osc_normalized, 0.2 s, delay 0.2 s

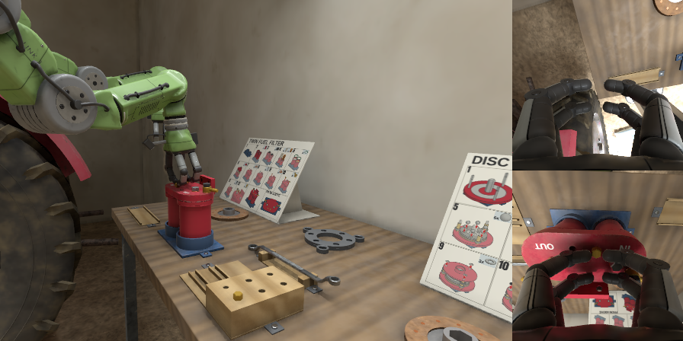R 476 52 953, 14 1 -99, -6 100 0, 13, tips 19 -15 130, 18 14 130, -18 14 130, -18 -14 130. L 528 458 1032, 0 0 -100, -24 -97 0, 15, tips 19 15 131, 18 -16 131, -18 -15 131, -18 16 131. Base. Camera 195 -734 1109, 54 83 -14, 84 -54 2

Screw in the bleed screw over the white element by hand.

[-0.032, 0.034, 0.000, -0.002, 0.002, 0.700, 0.79, 0.000, 0.000, 0.000, 0.000, 0.000, 0.000, 0.000, 0.000, 0.000, 0.000, 0.000, 0.000, 0.000, 0.000, 0.000, 0.000, 0.000, 0.000, 0.76, 0.000, 0.000, 0.000, 0.000, 0.000, 0.000, 0.000, 0.000, 0.000, 0.000, 0.000, 0.000, 0.000, 0.000, 0.000]
